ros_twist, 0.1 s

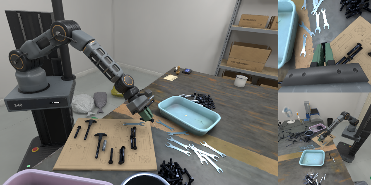R 432 568 100, 50 52 -69, 70 -72 -3, 9. Camera 998 359 540, -85 24 -46, 24 97 6

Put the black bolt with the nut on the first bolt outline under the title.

twist: {linear: {x: 0.075, y: -0.034, z: -0.009}, angular: {x: 0.09, y: 0.13, z: -0.72}}
gripper: {position: 0.000}
